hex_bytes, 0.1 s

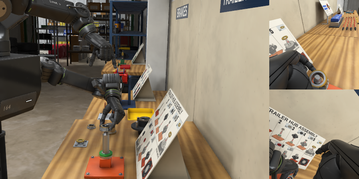R -111 139 1070, 0 100 0, 93 0 -37, 61, tips 13 -11 103, 13 89 104, 5 36 63, -9 34 56, -18 32 50. L -94 359 1034, -38 83 -40, -72 1 70, 24, tips 14 -14 105, 12 -63 105, 5 -38 52, -9 -36 47, -19 -35 42. Base. Camera 1368, 1 21 98, 100 -2 0

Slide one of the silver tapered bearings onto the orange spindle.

8008008008008008003F38008008008008008008008008008008008008008008007C7800855800800800E43800800800800800800800800800800800800800800800800800800
